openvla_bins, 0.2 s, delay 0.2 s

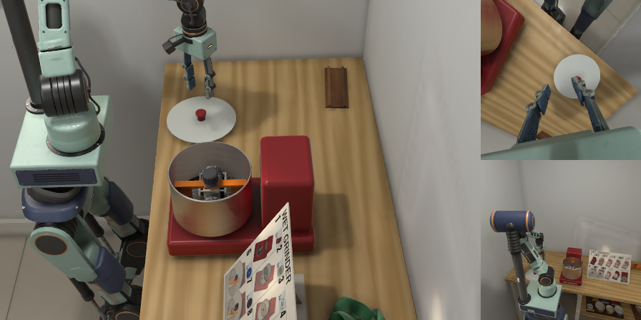R -109 -200 1984, 4 71 70, -79 -41 46, 54. Base. Camera 1453, -3 -71 -71

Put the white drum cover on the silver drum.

126 131 162 128 108 110 99 128 128 128
